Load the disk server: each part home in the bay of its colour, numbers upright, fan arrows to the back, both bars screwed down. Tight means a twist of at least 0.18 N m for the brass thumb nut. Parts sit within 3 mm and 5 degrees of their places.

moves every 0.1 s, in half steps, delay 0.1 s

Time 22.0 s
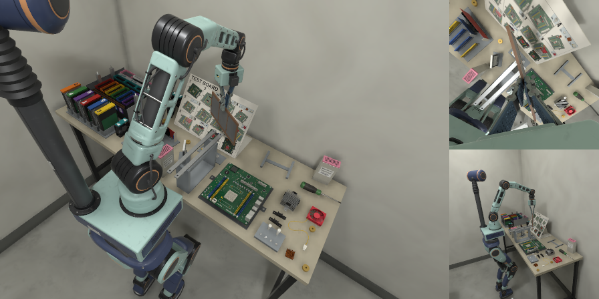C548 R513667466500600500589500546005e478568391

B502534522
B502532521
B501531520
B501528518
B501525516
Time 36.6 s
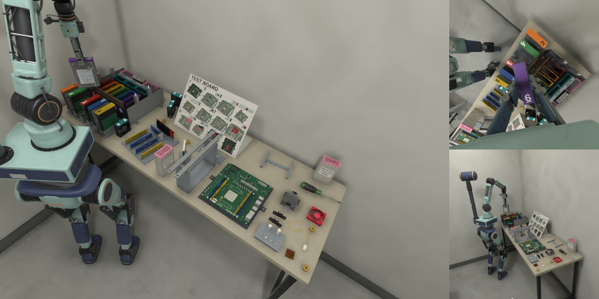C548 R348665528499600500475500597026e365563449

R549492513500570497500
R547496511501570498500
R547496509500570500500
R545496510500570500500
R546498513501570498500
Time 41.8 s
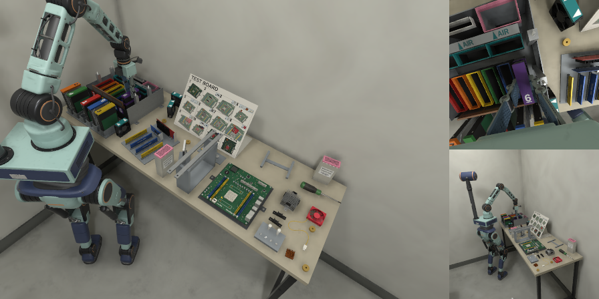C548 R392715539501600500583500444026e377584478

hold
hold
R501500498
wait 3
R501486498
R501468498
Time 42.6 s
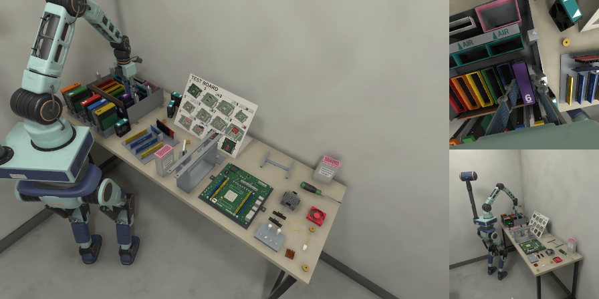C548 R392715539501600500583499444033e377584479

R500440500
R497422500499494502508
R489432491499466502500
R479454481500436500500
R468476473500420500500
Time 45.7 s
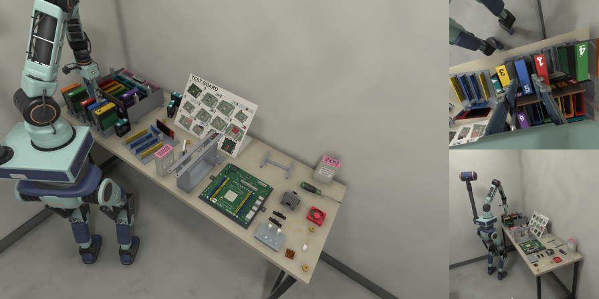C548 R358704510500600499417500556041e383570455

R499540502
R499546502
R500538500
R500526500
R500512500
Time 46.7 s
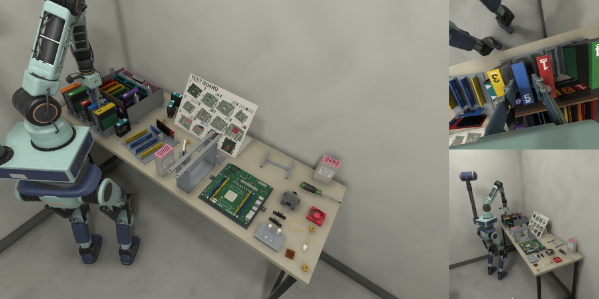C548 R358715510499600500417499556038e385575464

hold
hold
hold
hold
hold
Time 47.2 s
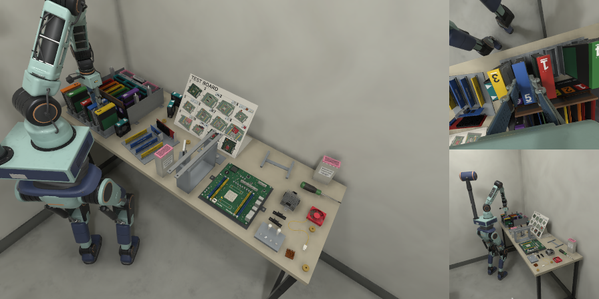C548 R358715510499600500417499556026e385575464

R500484500
R500466500
R502438501
R502410501
R499386502
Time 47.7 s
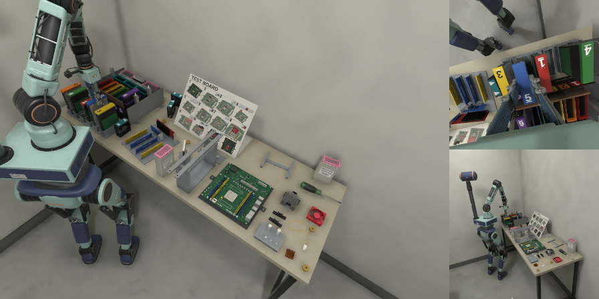C548 R358706510499600499417499556026e385572459

R500376500
R502378501501504498500
R500390503501514498500
R502410507500536500500
R509438512500558500500
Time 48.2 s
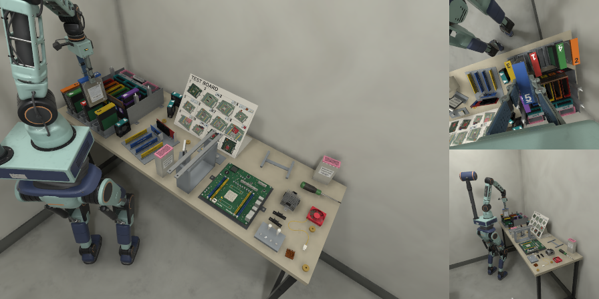C548 R358675510499600500423499563026e372561437

R514456521500568500500
R517464526500568500500
R519472528500568500500
R522480527500568500500
R521486529500568500500
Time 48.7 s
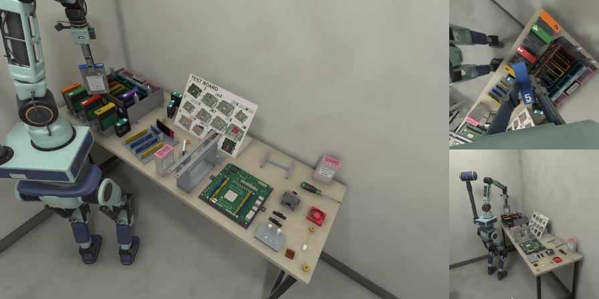C548 R363665516499600500476500597026e368560435

R521488529500568500500
R521490529500568500500
R519492528500568500500
R519494528500568500500
R519496528500568500500
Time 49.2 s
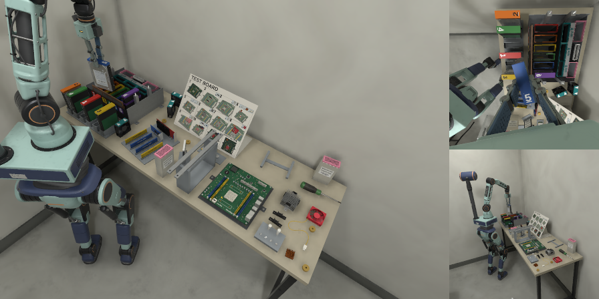C548 R368663524499600500540500592026e372562442

R519496528500568500500
R521496529501568498500e514510524
R521496529501568498500
R519498528500568500500
R521498529500568500500
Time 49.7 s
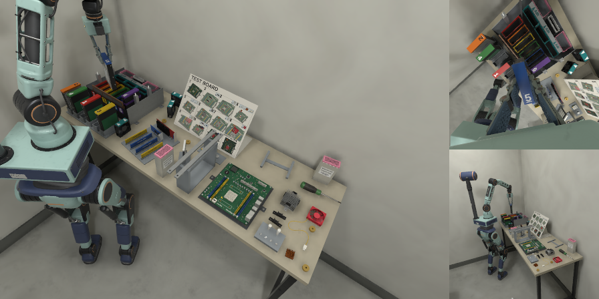C548 R374663532500600500588500548026e376565448

R521498529500568500500
R522500530502566501500
R522506530502566501500
R524512531500570500500
R521522529500568500500
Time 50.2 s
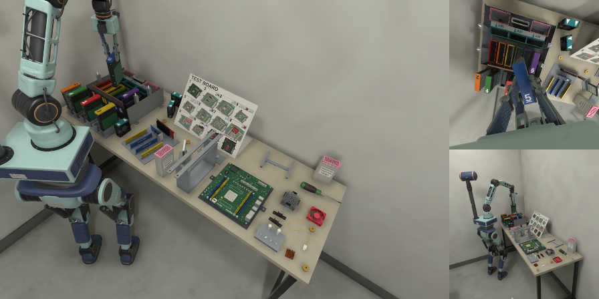C548 R380665541499600500599500485026e377568456

R514538521500560500500
R509552512501552498500
R503564505500532500500
R502562501500510500500e516520522
R501546498
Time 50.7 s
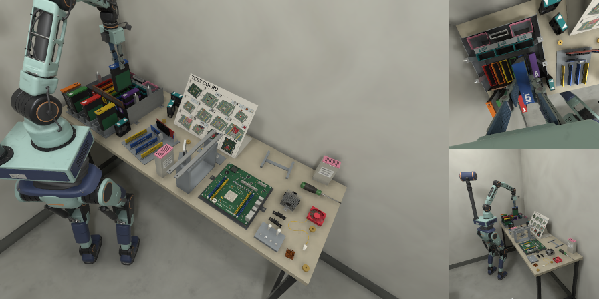C548 R383679545500600500583500444026e378573464

R500526497
R498508499
hold
hold
hold
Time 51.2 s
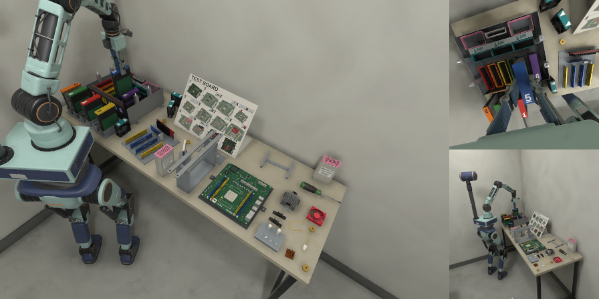C548 R383684545500600500583500444026e380575467

hold
R500504500498500499500
R502512501498500496500
R500520503
R500524500
R501524498
R500526500
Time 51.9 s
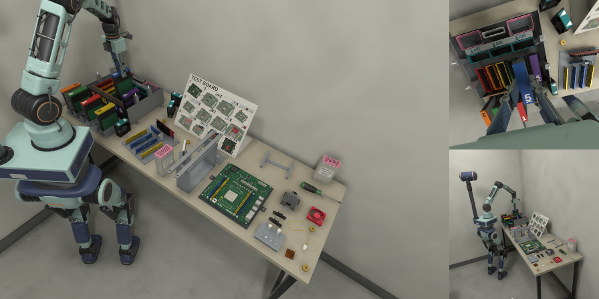C548 R383689546502600499583498444026e380577469

R500534500
R500544500
R501552498
R501556498
R501556498
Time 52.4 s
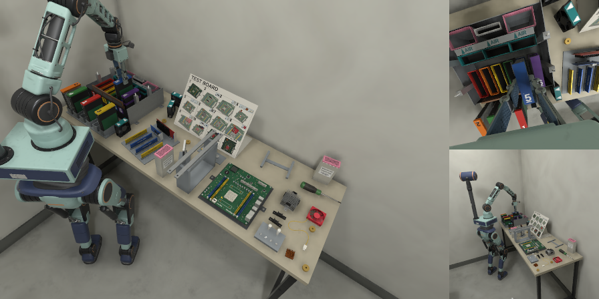C548 R383701546502600499583498444026e381581474

R500552500
R500542500
R500530500
R500522500
R501522498
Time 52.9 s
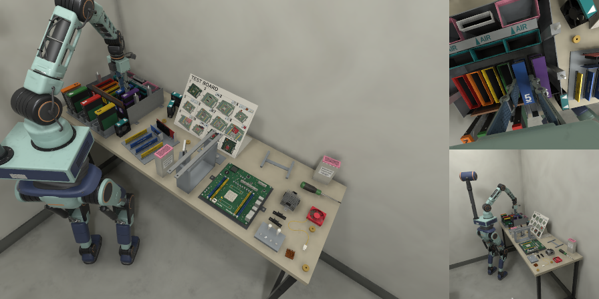C548 R383714546502600499583498444026e383587480

R501528498
R501534498
R501536498
hold
hold
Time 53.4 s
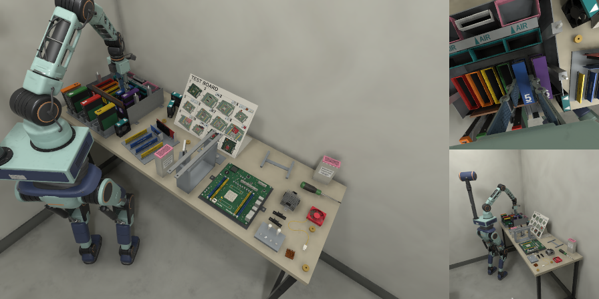C548 R383715545501600500583499444026e383588481

R503522500
R501512498
R501504498e506502502
R502502501498500499510
R502500501498500499507
hold
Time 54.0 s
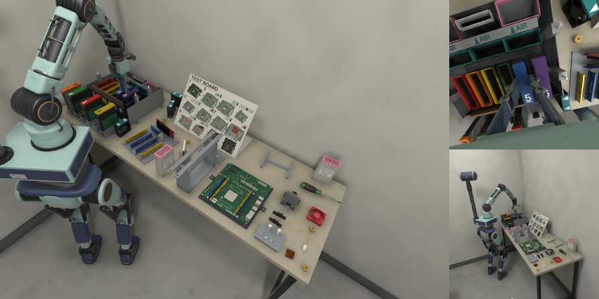C548 R383715546502600500583499444027e383587480

R502500497
hold
hold
hold
R501486498
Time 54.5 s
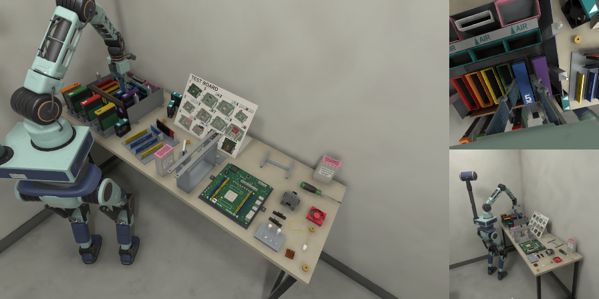C548 R383715546502600500583498444032e383587480

R501470498
R501448498
R495438496500500500508
R480448487
R461464472499500502500
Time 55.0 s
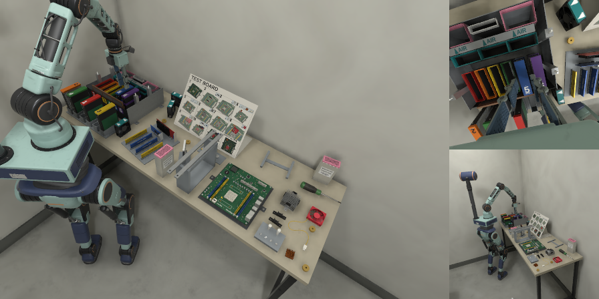C548 R382704545502600500583498444036e382582476

R437482454
R418494436
R409498429499498502500
R410500430
R416502435e469476468
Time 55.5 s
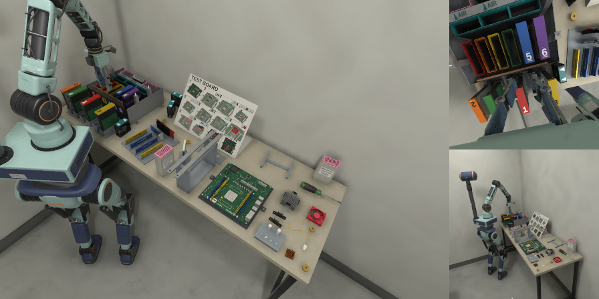C548 R363700529501600499583499444041e373573466

R428500446499500502500
R448502459
R467506474
R483512486
R495518496
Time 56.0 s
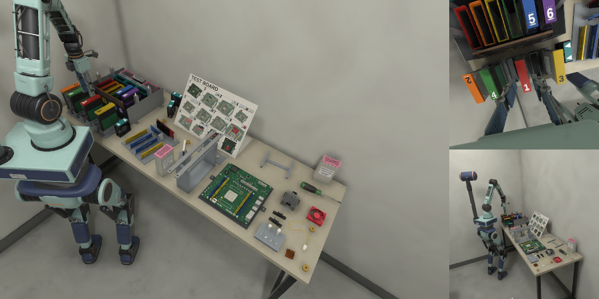C548 R347701517501600499583499445041e365568460

R500514500
hold
hold
hold
hold
R502514501
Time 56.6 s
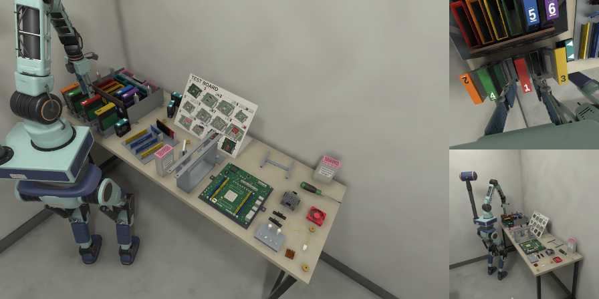C548 R347703517501600499583499444041e365569462

R502528501
R500540500500502500500
R500544500
R501538498
R500526500
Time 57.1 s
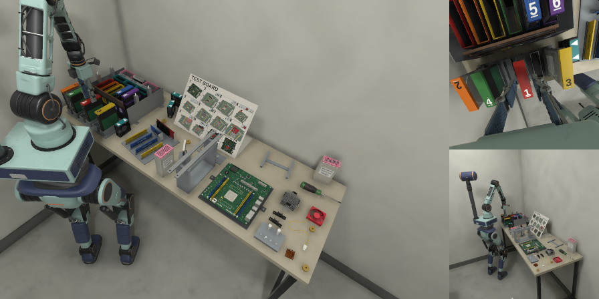C548 R347711517501600499583499444041e366572467

R500512500
hold
hold
R500500500502500501476
hold
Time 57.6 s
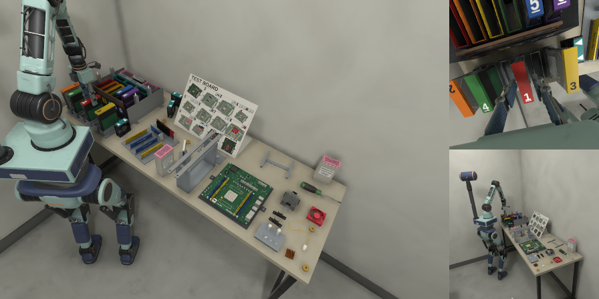C548 R348715517501600499583499444041e365574470

R500500500500500500500
hold
hold
hold
hold
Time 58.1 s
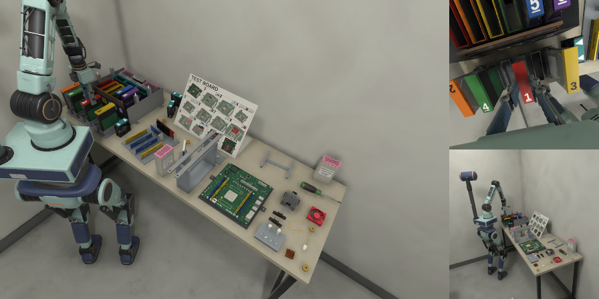C548 R347715517500600500583499444026e365574470

hold
R500486500
R500468500
R499440502
R500414503
R499394504
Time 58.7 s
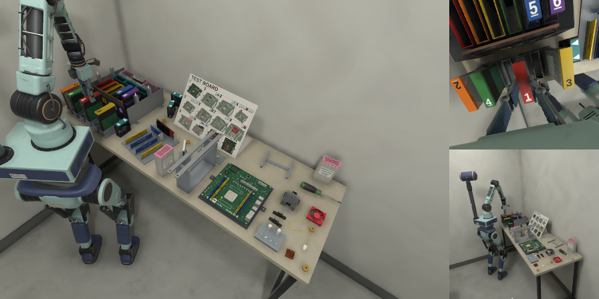C548 R347709517500600499583499444026e365571465

R500384510
R499392530
R499406553
R498430580e512514530
R500450601
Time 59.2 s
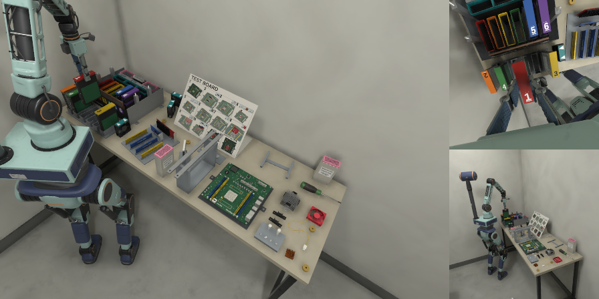C548 R347681524500600499583499444026e363564452

R498474616
R497490617
R498496616
R499498608
R500506591
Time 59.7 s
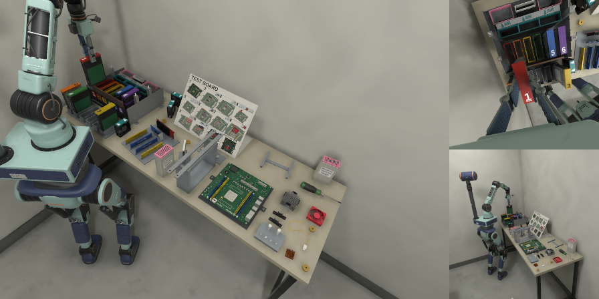C548 R347674554501600498583498444026e366577474

R499516570
R500530543
R500540520
R499534504
R500522500
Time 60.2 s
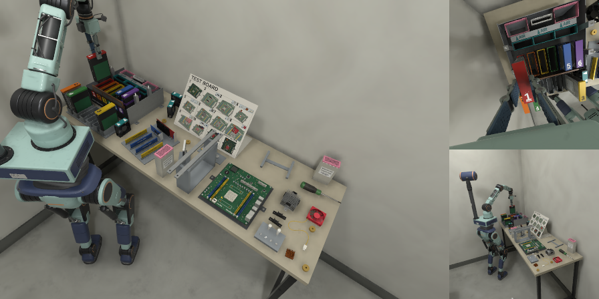C548 R346681570500600499583499444026e365590488

R501508498
hold
hold
hold
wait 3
R500494500
